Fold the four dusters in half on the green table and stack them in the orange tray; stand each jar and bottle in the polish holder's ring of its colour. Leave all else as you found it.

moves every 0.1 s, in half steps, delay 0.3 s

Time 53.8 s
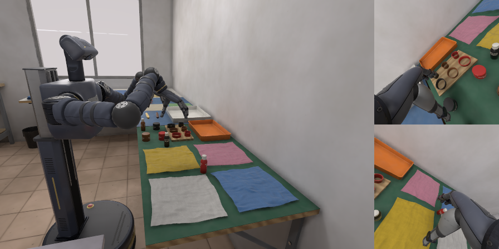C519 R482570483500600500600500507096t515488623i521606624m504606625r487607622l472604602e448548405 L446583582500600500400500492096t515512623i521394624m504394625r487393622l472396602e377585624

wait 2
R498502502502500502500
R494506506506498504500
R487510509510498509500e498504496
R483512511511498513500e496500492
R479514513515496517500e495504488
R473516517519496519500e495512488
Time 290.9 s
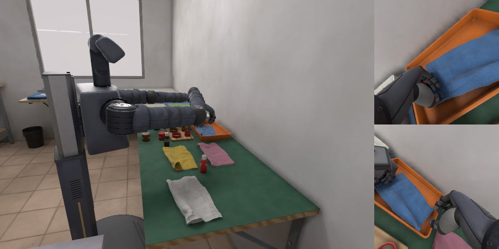C519 R531601554495600503594503534021t515530624i521565625m504566625r487566622l472568609e508563463 L522625606481598491404480480012t515466624i521440625m505440625r488439622l473437609e438565572

R504534514498504508500t499498501i501500500m500499500e485492521
R503532511500502504500i500502500e491494516
R502534508e493504508 Lm499497501
R500538507
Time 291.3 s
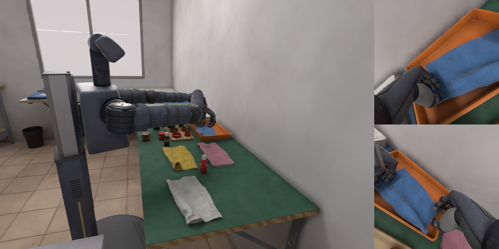C519 R532608557487599500594513531010t516537622i521561624m504563625r487565622l473567609e503562469 L522625606481598491404480480012t515466624i521440625m504439626r488439622l473437609e438565572

R500542504
R500540504
R498536503
R499528502
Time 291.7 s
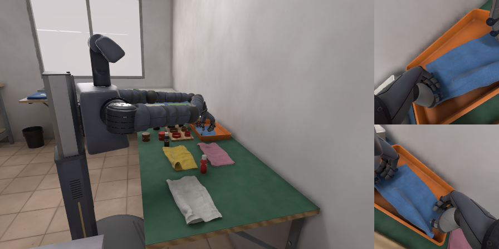C519 R532618559486599500594514530020t514530625i521565625m504564625r487565622l473567609e502565471 L522625606481598491404480480012t515466624i521440625m504440625r488439622l473437609e438565572

R500522500
R500516500
R500512500
R500510500
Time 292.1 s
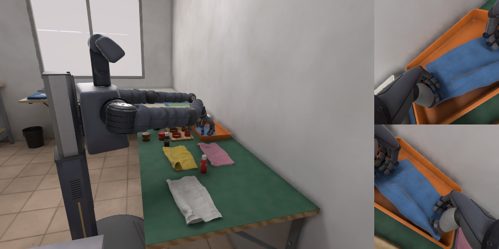C519 R532623559486599500594514530020t514530625i521565625m504564625r487565622l473567609e501568471 L522625606481598491404480480012t515466624i521440625m504440625r488439622l473437609e438565572

R502508501
Lm500497501
R503504502499500502500
R506504506i500500501
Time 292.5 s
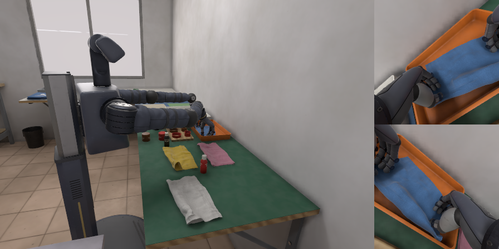C519 R532625559486599500594513530020t514530625i521564625m504563625r487565622l473567609e500569472 L522625606481598491404480480012t515466624i521440625m504439625r488439622l473437609e438565572

R508502507
R509502508m499503501
R512504507
R510504506i501502501
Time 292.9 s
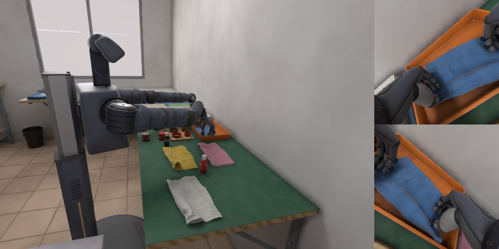C519 R533625560486599499594514530019t514530625i521563625m504563625r487565622l473567609e499569473 L522625606481598491404480480012t515466624i521440625m504439625r488439622l473437609e438565572

R510504506i501503501m500503501
R510504506 Lm501498501
R510504506i500504500
R510504506
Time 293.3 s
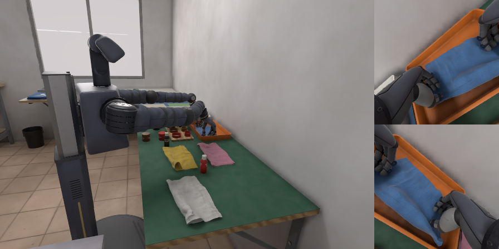C519 R535625561486599500594514530019t514530625i521562625m504564625r487565622l473567609e496568476 L522625606481598491404480480012t515466624i521440625m504439625r488439622l473437609e438565572

R510504506i500504500 Lm500499501
R510502506i500504501
R507502504
hold
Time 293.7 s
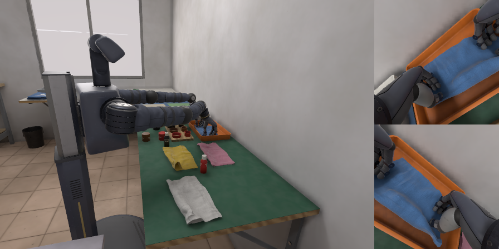C519 R537625563486599499594514530019t514530625i521564625m504564625r487565622l473567609e493568479 L522625606481598491404480480012t515466624i521440625m505439625r488439622l473437609e438565572

Rm500503502 Lm499499501
hold
Ri501502501 L500502500t500502500i500498500m499497501r500498500l500498500
R500494500501494498500m500502501 L499494502500502496500m500496501
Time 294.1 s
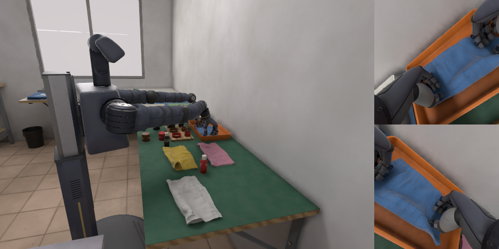C519 R538625563486599500594514530021t514530625i521565626m504565626r487565622l473567609e492567480 L522625606481598491404480480012t515466624i521440625m504440626r488439622l473437609e438565572

R500484500504488498500 L497484501501502491500t500504500i500496500m500494501r500497500l500497500
R498480499504488498500i500499500 L497478498501502487500m500496500
R494478499503490495500i499498499m500498499 L495478497503502488500t500503500i500497500m500499499r500498500l500498500e459490534
R490484497504492493500 L492484498503500488500
R489490496504496493500t501499499m500499499r500501500l500501500 L493490496502500485500r500498500l500498500
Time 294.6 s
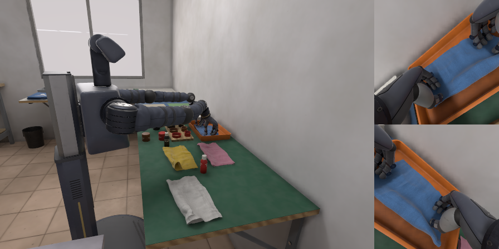C519 R538622563487599500592512536022t514529625i522567626m504567626r487565622l473567609e496567476 L522622606487599492403486481019t515470624i521437625m504434626r487436622l473434609e431565578

R483496493504500489500 L490496497504500486500
R476496490504500486500i500501500m500501500r500502500e524496470 L486496496504500486500t500501500i500499500m500499500
R474496489504500486500t500499500r500501500l500501500 L482496494504500486500
R474496489504500486500 L482498492504500486500
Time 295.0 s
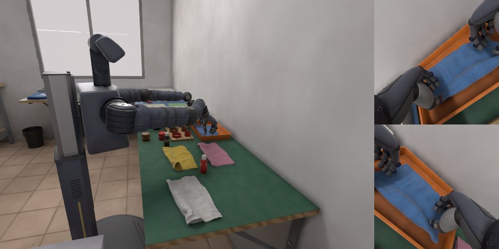C519 R534620562496600503592503540021t515529624i521565625m504565625r487565622l473567609e501568471 L521620605498600495402498481021t515471624i521435625m504435625r487434622l472432609e422565584

R479502492503500490500 L486500492502500489500
R487506495501500494500 L491504495501502494500
R492510498 L495510497
R495516497501500498500 L495516497499500497500
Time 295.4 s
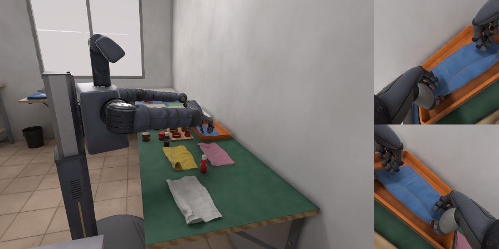C519 R530619560505600506591493540023t515528624i521566625m504566625r487566622l473568609e505567466 L518619604508600498402507482023t515472624i521434625m504434625r487434622l472432609e412566589

R494518499 L497518498
R498518499 L498518499
R500514500 L500514500
R498512499 L500512500
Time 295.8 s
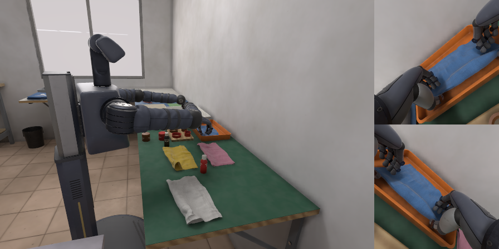C519 R529622560506600506591492540023t515528624i521566625m504566625r487566622l473568609e505569466 L517622603509600498402509482023t515472624i521434625m504434625r487434622l472432609e410567590

R498510499 L498510499
R497510501t500498501 L498508499
R497508501t500497501 L498508499t501502501
R497506501t500496501 L498508499t501503501
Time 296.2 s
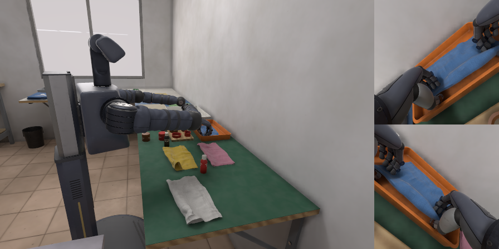C519 R529625560506600506591492540021t515530624i521566625m504566625r487566622l473568609e505571466 L517625603509600498402509482022t515470624i521434625m504434625r487434622l472432609e411569589

R498506499
Rt500495501 Lt501504501
hold
Rt500494501 Lt501505501
hold
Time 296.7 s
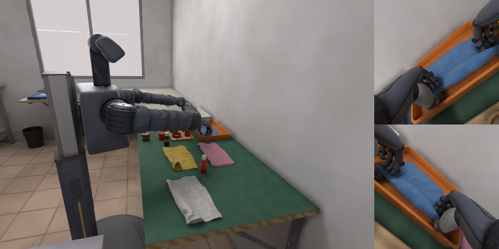C519 R529625560506600507591492540021t515530624i521566625m504566625r487566622l473568609e505571466 L517626603509600498402509482022t515470624i521434625m504434625r487434622l472432609e411569589

R497504501499500502500t500493501 L499504502501500503500
R497504501497500505500 L500504500499500506500t501506501
Rt500493501 L500504500
Rt500493501
Rt500493501
Rt500500501i500496500m500495500r500495500l500496500 Lt499498500i500503500m500505500r500505500l500504500
Rt500503500i500495500l500495500 Lt499495500i500504500l500505500
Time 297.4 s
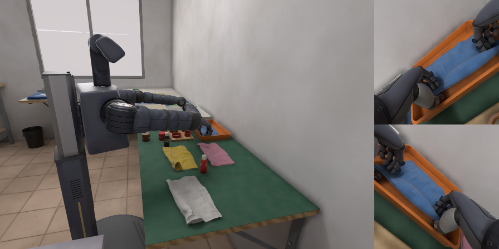C519 R529625560504600505592494540022t515529624i521566625m504566625r487566622l473568609e504571466 L517626603507600497402506482024t516472625i521434625m504434625r487434622l472432609e412569589

Rt500504500i500495500m500495500r500495500l500495500 Lm500505500r500506500l500505500
R500504500t500505500i500495500m500494500r500494500l500495500 Lt499494500i500504501m500506500r500506500l500505500
Ri500495500m500495500r500495500l500495500 Lt500494500i500504501m500506500r500506500l500505500
Rt500504500i500495500m500494500r500494500l500495500 Lt500494500i500505500m500506500r500506500l500505500
Rt500505500i500494500m500494500r500494500l500495500 Lt500494499i500507499m500506499r500506500l500505500
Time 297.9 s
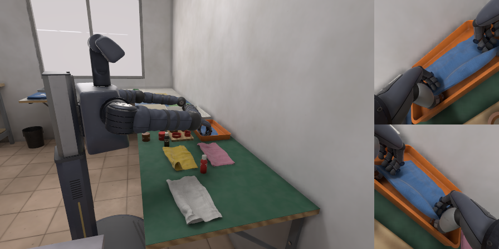C519 R528625560504600505592494540014t515532624i521561625m504561625r487561622l473563609e504571466 L517626603507600497402506482016t515469625i521438625m504439626r487439622l472437609e412569589

Rt500506500i500494500m500494500r500494500l500495500 Lt500493499i500507499m500506499r500506500l500505500
Rt500506500i500494500m500494500r500494500l500495500 Lm500506500r500506500l500505500
Rt500507500i500494499m500494500r500494500l500495500 Lt500495500i500505500m500505500r500505499l500505500
Rt500509499i500494498m500498499l500495500 Lt500498500i500505500m501501500l501505500
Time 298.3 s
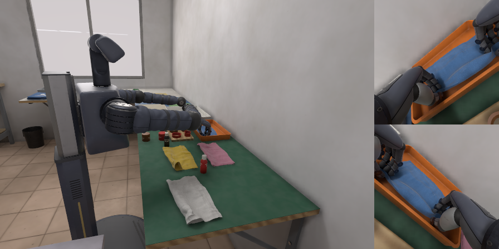C519 R528625560504600505591494540005t515535625i521555626m504554626r487554622l472557609e504571466 L517626603507600497402506482004t515463625i521444625m504446625r487447622l472443609e412569589

Rt501513496i500493498m501496498l500496500 Lt500498499i500506499
Rt503530487i498484493m501491495 Lt500487496i499506498m501505498r500501500
Rt506543475i497476488m501486493 Lt503470488i498513494m501510496l500501500
Rt507547471i495473486m501485492 Lt505456476i497521489m501514493
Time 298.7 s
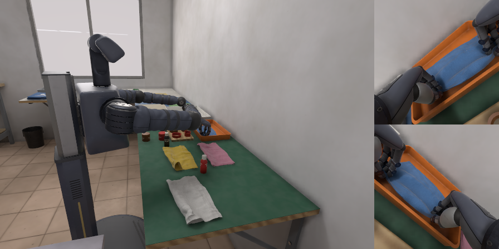C519 R528625560504600506591494540000t515538626i521551626m504551626r487547622l472551609e504571466 L517625603507600497402506482001t515464626i521448626m504448626r487452621l472449609e412569589

Ri494474486 Lt506453471i498525486m501515491
hold
Lt507455472m503514492
hold
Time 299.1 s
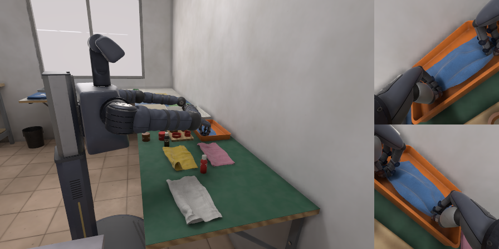C519 R528625560504600506591494540000t515541625i522550626m505550626r487547622l472549609e504571466 L517625603507600497402506482000t515460625i521448626m502450626r487453621l472451609e412569589

hold
hold
R503504499
R503498499 L502500501
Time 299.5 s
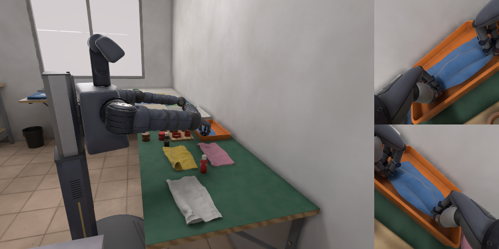C519 R528625560504600506591494540000t515541625i522551626m505550626r487547622l472549609e504571466 L517625603507600497402506482000t515459624i521448626m505449626r487453621l472451609e412569589

R503492499 L502492501
R504484500 L502486501
R503478499 L502480501
R503478499 L502476501
R503478499 L502476501e503484502
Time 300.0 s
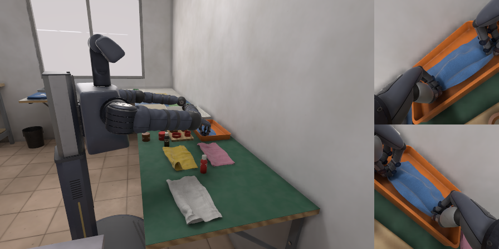C519 R529624560504600505592494540000t515541625i522551626m505550626r487547622l472549609e504570466 L517624603507600497402506482000t515458624i522447626m506449626r487453621l472451609e412568589

R503480499 L502482501e503482502
R503484499 L502486501e502490501
R500492500 L500490500
hold
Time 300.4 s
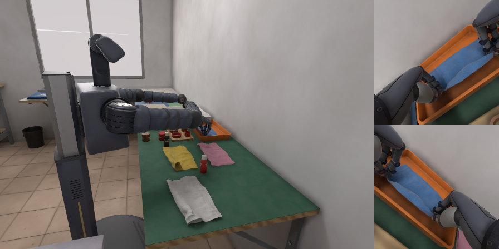C519 R529619560504600505592494540000t515541625i522551626m505550626r487547622l472549609e505568466 L518620603507600497402506482000t515458624i522447626m506449626r487453621l472451609e412565589

hold
hold
R504490500 L503490502
R508480502 L508480502
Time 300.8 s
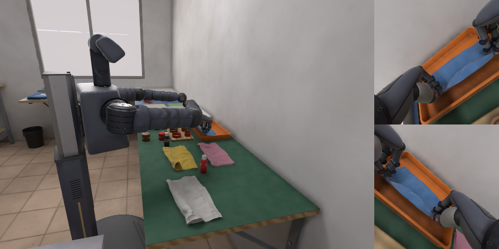C519 R529618560504600505592494540000t515541625i522551626m505550626r487547622l472549609e505567466 L518618604507600497402506482000t515458624i522447626m506449626r487453621l472451609e412565589

R511474502 L510472503
R511470502501500498500e503478499 L508470502
R511466502 L511466502501500498500
R511464502 L510462503
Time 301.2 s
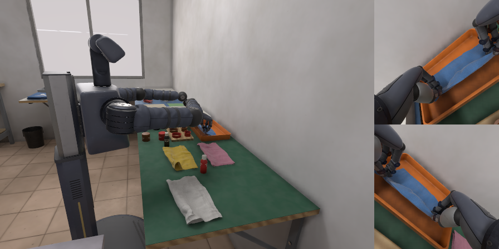C519 R531614561504600505592494540000t515541625i522551626m505550626r487547622l472549609e505566466 L519614604507600497402506482000t515458624i522447626m506449626r487453621l472451609e414563589

R510460503 L508460502
R508458502 L506458501
R504458500 L504458500
R503458499 L502456501
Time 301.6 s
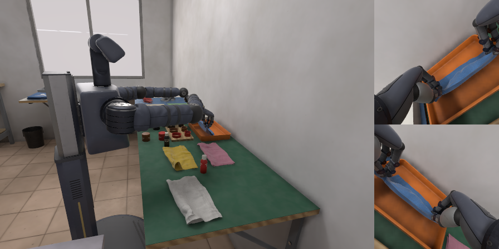C519 R533606561504600506591494540000t515541625i522551626m505550626r487547622l472549609e505561467 L521606605507600497402507482000t515458624i522447626m506449626r487453621l472451609e416560588

R500458500 L500458500
R498456499 L498458499
R498458499e500472500 L498458499e499490502
R498460499e497464501 L497460501e499478502
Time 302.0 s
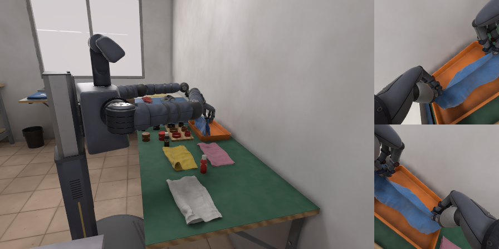C519 R534596561504600506592494540000t515541625i522551626m505550626r487547622l472549609e505556467 L522596605507600497402507482000t515458624i522447626m506449626r487453621l472451609e416556588

R497464498e498462499 L497466501e497472501
R497468498e498472499 L496466500
R497472498 L495472497
R497478498 L497478498
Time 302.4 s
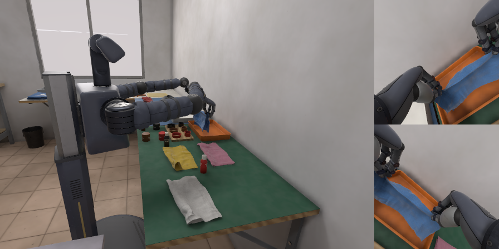C519 R533587561505600506591493540000t515541625i522551626m505550626r487547622l472549609e505549467 L521587605507600497402507482000t515458624i522447626m506449626r487453621l472451609e416552588

R498484499 L498486499
hold
L500500500
hold
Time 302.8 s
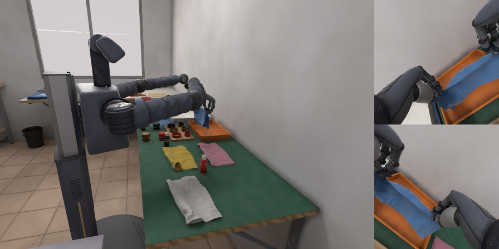C519 R533583561505600506591494540000t515541625i522551626m505550626r487547622l472549609e505546467 L521583604507600497402507482000t515458624i522447626m506449626r487453621l472451609e416550588

hold
hold
hold
hold
